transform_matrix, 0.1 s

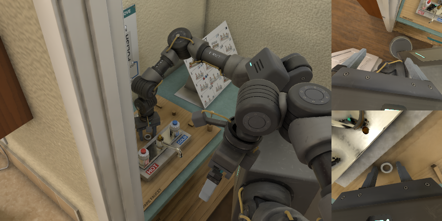R 513 -287 22, 0 0 -100, 82 58 0, 52. L 196 243 554, 21 2 -98, -36 -93 -10, 110. Base. Camera 217 658 1129, 16 -70 -69, -98 -21 0
right matrix: -0.576 0.817 0.002 0.513 0.817 0.576 -0.003 -0.287 -0.003 0.000 -1.000 0.022; gripper: 0.052
left matrix: 0.910 -0.358 0.208 0.196 -0.370 -0.929 0.021 0.243 0.186 -0.097 -0.978 0.554; gripper: 0.110
base: 0.000 0.000 0.000

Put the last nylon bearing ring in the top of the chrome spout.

right matrix: -0.576 0.818 0.003 0.514 0.818 0.576 -0.003 -0.287 -0.004 0.000 -1.000 0.023; gripper: 0.023
left matrix: 0.910 -0.358 0.209 0.196 -0.370 -0.929 0.021 0.244 0.186 -0.096 -0.978 0.554
